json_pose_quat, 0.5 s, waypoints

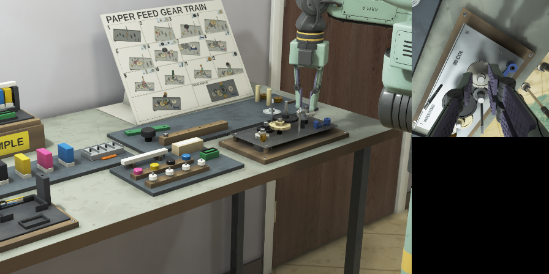R 561 -61 87, 0 0 -100, -87 -49 0, 22. Base. Camera -505 1156 570, 72 -61 -34, -64 -77 1
{"arm": {"position": [0.561, -0.061, 0.087], "rotation": [0.000, -0.864, 0.503, 0.002], "gripper": 0.022}, "base": [0.000, 0.000, 0.000]}

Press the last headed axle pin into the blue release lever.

{"arm": {"position": [0.570, -0.039, 0.118], "rotation": [0.001, -0.881, 0.473, 0.002]}}
